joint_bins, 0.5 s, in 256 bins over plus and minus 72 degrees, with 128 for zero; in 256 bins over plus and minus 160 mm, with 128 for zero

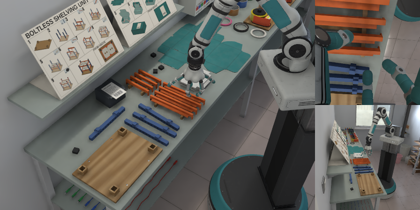R joints 18 34 124 -1 21 -108, 454 -128 145, 0 0 -100, 0 100 0, 59, tips 0 -46 147, 113 -36 129, 19 27 147, -20 27 147, -113 -36 129. Torso joints 874. Base. Camera 807 1250 1417, -9 -71 -70, -99 12 1

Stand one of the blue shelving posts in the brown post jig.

128 128 128 128 128 128 51 128 142 128 128 128 128 126 125 128 130 125 128 128 128 128 128 128 128 128
